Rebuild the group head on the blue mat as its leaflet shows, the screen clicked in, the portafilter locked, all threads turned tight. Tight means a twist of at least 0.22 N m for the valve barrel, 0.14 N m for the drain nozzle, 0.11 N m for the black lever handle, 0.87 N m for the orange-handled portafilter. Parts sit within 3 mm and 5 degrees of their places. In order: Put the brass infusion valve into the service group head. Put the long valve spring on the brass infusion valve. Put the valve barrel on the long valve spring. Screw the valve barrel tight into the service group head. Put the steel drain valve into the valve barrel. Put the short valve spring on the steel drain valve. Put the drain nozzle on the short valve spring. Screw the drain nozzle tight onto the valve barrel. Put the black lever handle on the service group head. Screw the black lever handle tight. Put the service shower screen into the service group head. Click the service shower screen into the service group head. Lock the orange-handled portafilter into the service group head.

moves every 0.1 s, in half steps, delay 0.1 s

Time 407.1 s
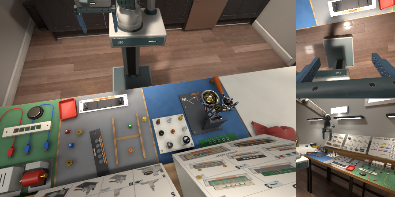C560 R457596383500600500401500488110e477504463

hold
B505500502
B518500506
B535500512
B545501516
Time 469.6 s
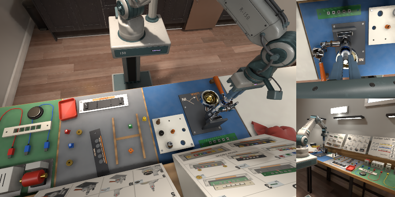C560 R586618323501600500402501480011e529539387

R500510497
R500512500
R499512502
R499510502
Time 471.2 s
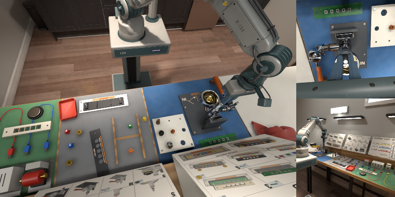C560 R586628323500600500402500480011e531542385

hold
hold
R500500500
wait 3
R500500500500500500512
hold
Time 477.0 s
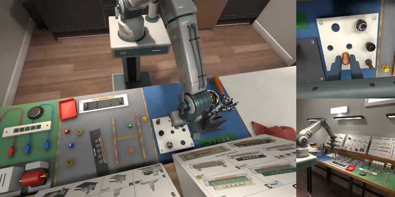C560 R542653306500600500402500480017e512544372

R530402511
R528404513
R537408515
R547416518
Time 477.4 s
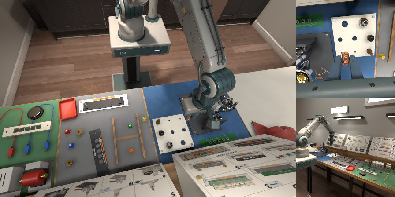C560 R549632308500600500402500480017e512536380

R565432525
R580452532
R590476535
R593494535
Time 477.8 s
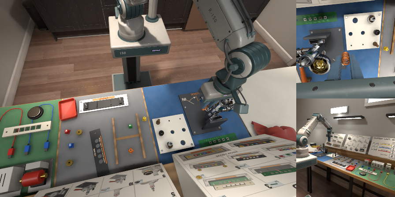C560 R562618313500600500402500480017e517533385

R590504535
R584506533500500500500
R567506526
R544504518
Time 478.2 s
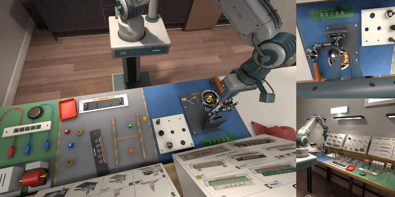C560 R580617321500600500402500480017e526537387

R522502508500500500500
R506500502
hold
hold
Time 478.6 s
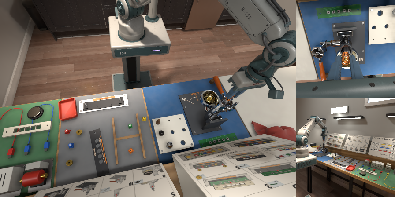C560 R587618323499600500402499480017e530539387

hold
R498504499
R498510499
R498512499
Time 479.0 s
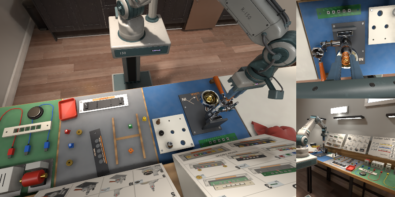C560 R587618323500600500402500480017e529539387

R498512499
R497512500
R497512500
R498510499
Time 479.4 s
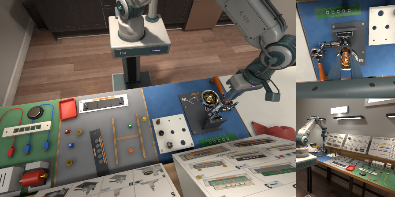C560 R586621323500600500402500480017e530540387

R498510499
R500512500
R500512500
R500512500
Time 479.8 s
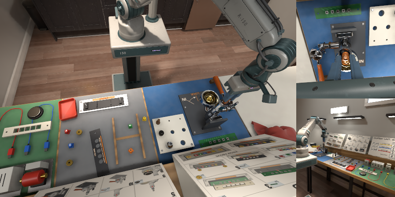C560 R586623323500600500402500480017e530540386

R499512502
R499512502
R500512500
R500512500
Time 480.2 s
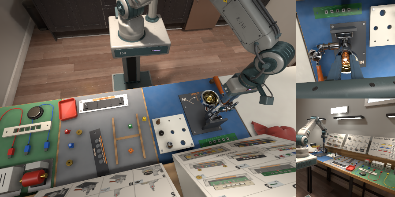C560 R586626323500600500402500480017e530541386

R500512500
R500508500
R498504499
hold
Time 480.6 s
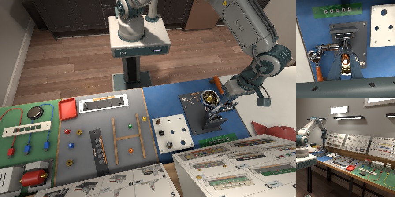C560 R586628323500600500402500480017e531542385

hold
R500504500500500500513
hold
R500502500
hold
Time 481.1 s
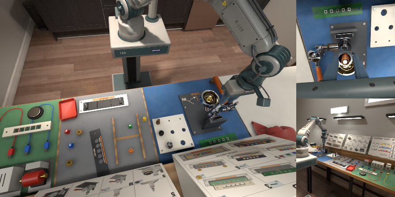C560 R586628323500600500402500480030e530542385

R500496500500500500520
R497478497
R489460491
R459466474
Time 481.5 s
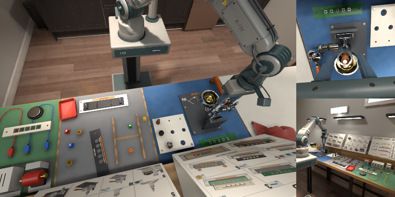C560 R586627323500600500402500480049e530541386

R429486454
R412500441
R409502438
R409504441
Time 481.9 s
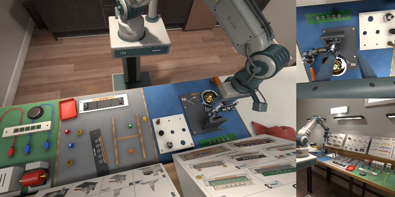C560 R573622314500600500402500480049e524539383

R409508441
R410522442
R416538444
R427562450
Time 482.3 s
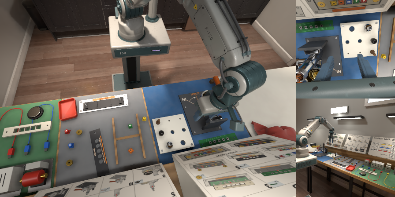C560 R554625302500600500402500480049e515541376

R439578458
R451592468
R461596475
R467598478
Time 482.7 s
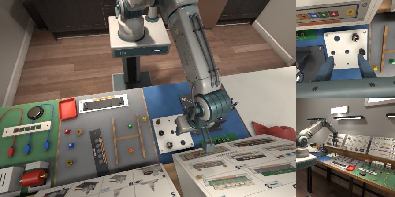C560 R541640292500600500402500480049e510549368

R470590480
R476570485
R485544490
R492520494
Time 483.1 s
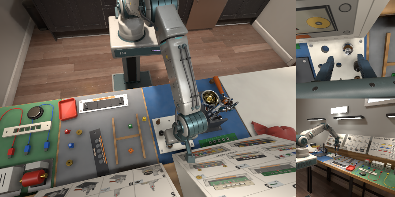C560 R535659288500600500402500480049e509559362

R497506497
hold
hold
R500512500
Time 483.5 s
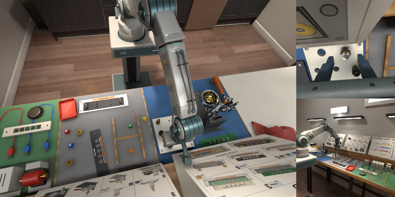C560 R534661288500600500402500480049e509560361

R499524502
R499532502
R500532500
R502532501
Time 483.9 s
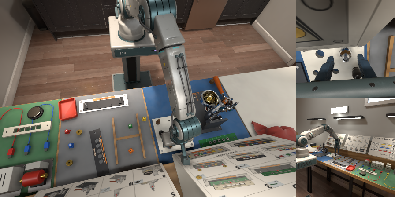C560 R533666288500600500402500480049e509563360

R500532503
R499530502
R500526500
R500516500
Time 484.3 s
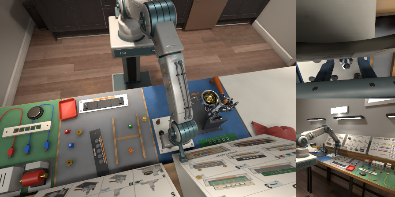C560 R534672288500600500402500480049e509566359

hold
hold
R500498500498500499472
R500500500
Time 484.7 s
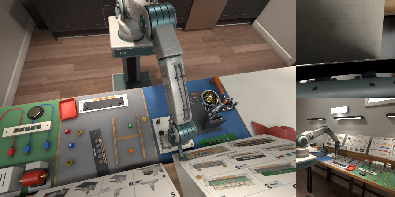C560 R534674288500600500402500480049e510568358

hold
hold
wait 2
R500478500
R502454501
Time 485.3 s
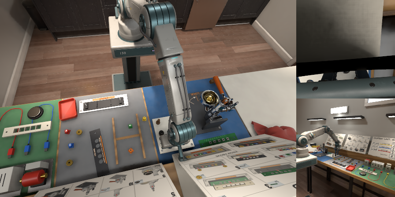C560 R534674288500600500402500480031e509567358

R506434505
R512426510
R523414513
R530402520
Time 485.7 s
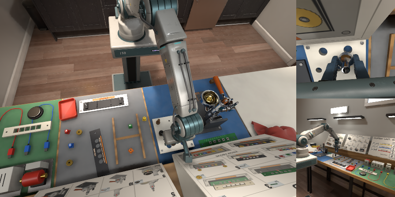C560 R535660289500600499402500480031e509560361

R533396522
R535396524
R535398524
R541400526
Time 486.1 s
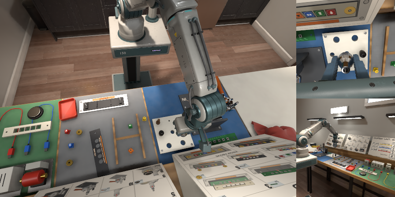C560 R543639294500600499402500480031e511548369

R550410533
R565426543
R579450552
R587472558
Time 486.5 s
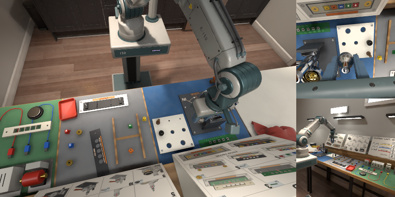C560 R555621302500600499402500480031e514540377

R590492561503500500500
R590502561
R590506558
R582506554
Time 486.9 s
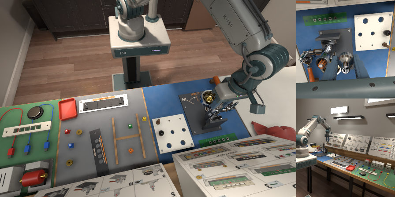C560 R573620315500600500402500480031e522538383

R564504542
R544502528
R521498515
hold
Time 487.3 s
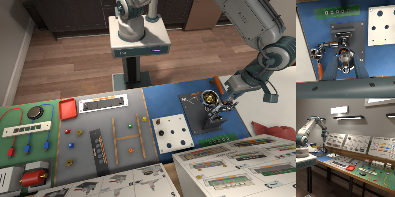C560 R586621323500600500402500480031e529539386

hold
hold
R500500500
R500504500
R500508500
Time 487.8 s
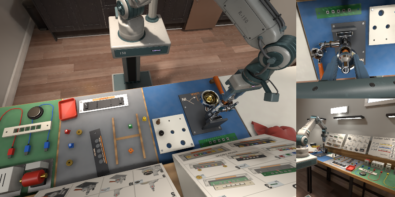C560 R586621323500600501402500480031e529539387

R498512499499500502500
R498512499
R500510500
R500510500
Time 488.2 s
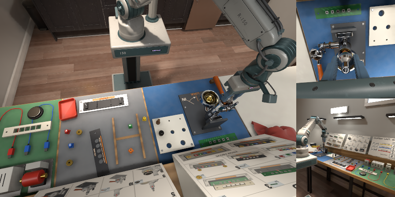C560 R586623323500600500402500480031e530540386

R500512500
R500512500
R500510500
R500510500
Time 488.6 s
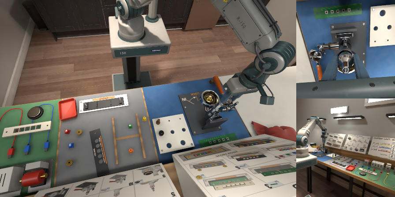C560 R586625323500600500402500480031e530541386

R498508499
hold
hold
R498506499500508500500
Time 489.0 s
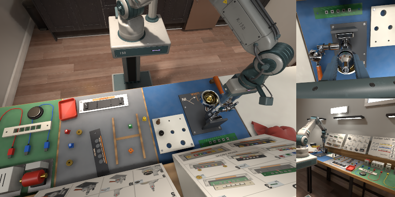C560 R586626323500600500402500480031e531541386

R498504499500542500500
R498502499500576500500
R498502499500592500500
R498502499500596500500
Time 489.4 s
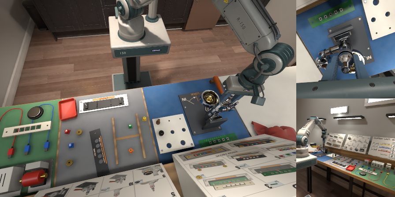C560 R586626323500600500401500516031e532541387

R498502499499596502500
R498502499499596502500
R498502499500596500500
R498502499499596502500
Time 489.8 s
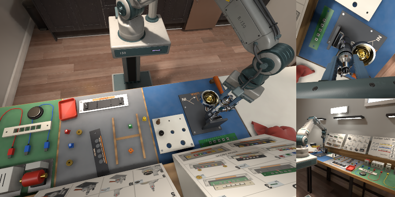C560 R586626323500600500435500576031e536542390

R498502499499596502500
R498502499499596502500
R498502499499596502500
R500502497499596502500
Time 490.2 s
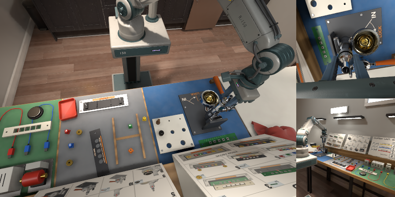C560 R586626323500600500500500600031e539542393

R500502497499592502500
R500502497497560500500
R500502497498524499500
hold
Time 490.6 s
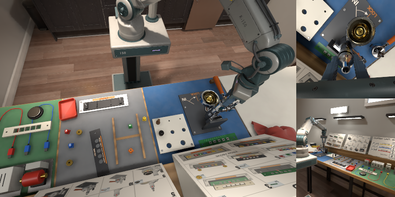C560 R586626323500600500550500587031e542544395

hold
R500500500500500500500
hold
hold
hold
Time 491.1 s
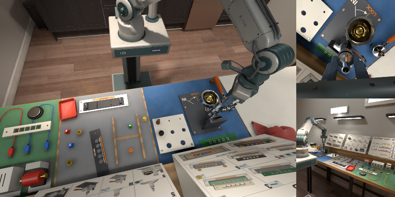C560 R586626323500600500551500586031e542543396

R498500499500498500513
hold
hold
hold
R500500500500486500500
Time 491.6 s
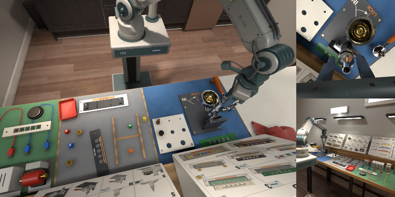C560 R586627323500600500551500586044e542543395

R500502500500446500500
R500502497500408500500
R498500499500392500500
R500500500500390500500
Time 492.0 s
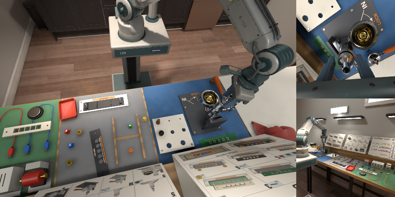C560 R586627323500600500517500599044e541543394

R499500502500388500500
R500500500500388500500
R500498500500388500500
R500498500501390498500
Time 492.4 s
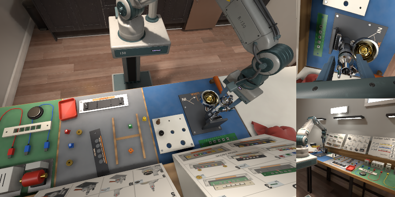C560 R586627323499600500440500580044e536542391

R500500500503390500500
R498500499502388501500
R500500500500388500500
R499500502500390500500
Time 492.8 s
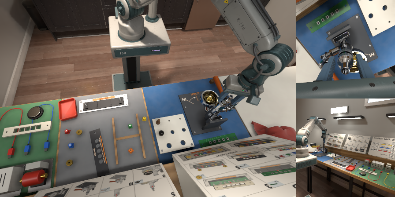C560 R586627323499600500401499511044e532541387

R499500502500390500500
R500500500502388501500
R500500500502388501500
R500500500501390498500
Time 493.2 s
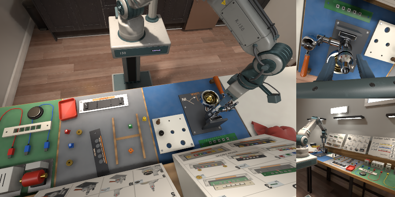C560 R586627323499600500423499436044e528541384

R500500500501390498500
R498500499500388500500
R500500500500388500500
R500500500502390501500
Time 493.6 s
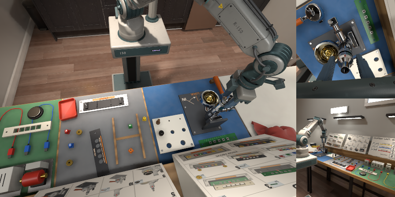C560 R586627323500600500494500400044e524542380

R500500500502390501500
R500500500500390500500
R499500502501388498500
R497500500501388498500
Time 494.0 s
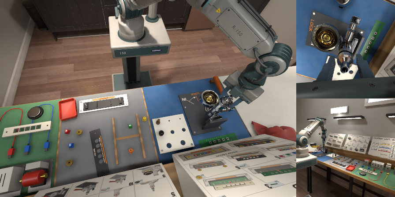C560 R586627323499600500568500427044e520544376

R498500499500388500500
R500500500500398500500
R502500501500426500500
R501502498500454500500
